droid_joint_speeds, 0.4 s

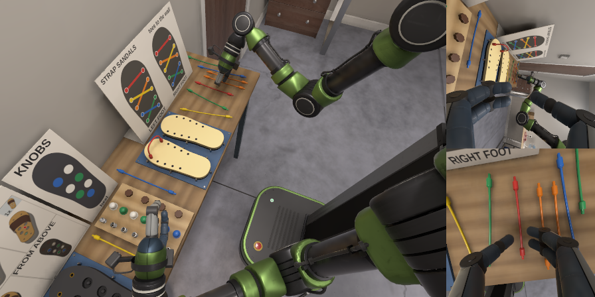R joints 20 14 103 46 -111 88, 560 -306 881, 22 -1 -97, -5 -100 0, 21, tips 0 -20 145, 12 18 146, -12 19 147. L joints 42 5 105 120 -98 112, 480 275 1050, 41 -87 -27, 5 -27 96, 27, tips 0 22 129, 12 -21 131, -12 -21 131. Torso joints 589. Base. Camera 303 363 1586, 16 -46 -87, -93 -37 3

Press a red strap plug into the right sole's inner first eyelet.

[0.00, 0.00, 0.00, 0.00, 0.00, 0.00, 0.83, 0.000, 0.000, 0.000, 0.000, 0.000, 0.000, 0.000, 0.000, 0.000, 0.00, 0.00, 0.00, 0.00, 0.00, 0.00, 0.79, 0.000, 0.000, 0.000, 0.000, 0.000, 0.000, 0.000, 0.000, 0.000, 0.000, 0.000, 0.000, 0.000]
